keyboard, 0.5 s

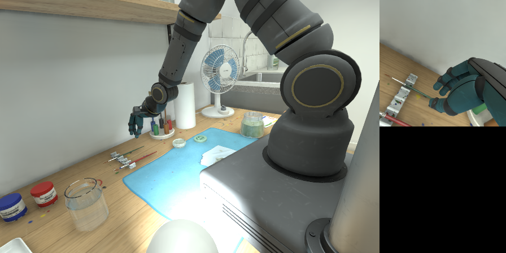R -216 258 581, -31 95 -5, -64 -17 75, 13, tips 12 27 105, 20 52 105, 5 53 106. Base. Camera 1128, -2 39 92, 100 6 0

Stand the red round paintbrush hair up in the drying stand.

> d1 f37 s12 i2 q7 l10 x1
